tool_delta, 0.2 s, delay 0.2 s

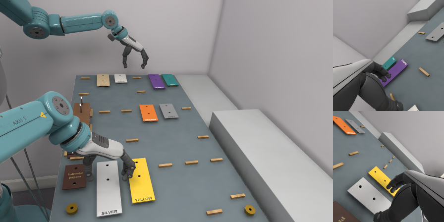R -100 453 411, 0 100 0, 97 0 24, 65, tips 15 7 124, 21 87 125, 4 87 126. L -108 409 1040, 0 100 0, -97 0 -24, 65, tips 15 -7 124, 22 -86 126, 4 -87 126. Base. Camera 512, 5 52 85, 99 -10 0

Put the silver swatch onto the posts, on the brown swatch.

R500500528500500500501t500500500i500500500m500500500 L500500500500500500501t500500500
